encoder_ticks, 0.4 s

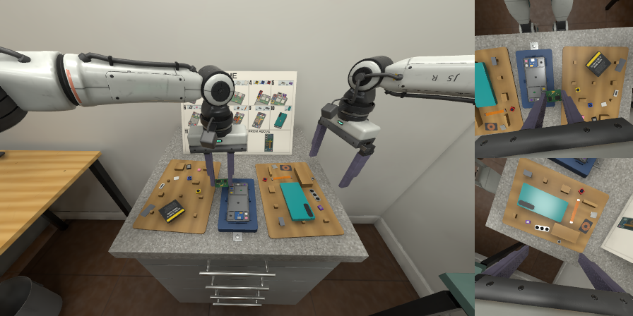R joints 118 39 -123 82 -67 80 -72, 531 -273 67, 0 0 -100, 96 28 0, 128. L joints 109 15 -107 84 110 -81 69, 483 45 59, 0 1 -100, -7 100 1, 37. Torso joints 310. Base. Head 0 40. Camera 155 0 418, 76 0 -64, 0 -100 0
3390,2493,648,2979,1291,2957,1231,128,3292,2219,829,3004,3298,1124,2830,37,310,0,0,2048,2048,2504

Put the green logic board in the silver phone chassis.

3391,2493,648,2979,1292,2957,1231,128,3262,2121,839,2935,3295,1136,2810,35,309,0,0,2048,2049,2504
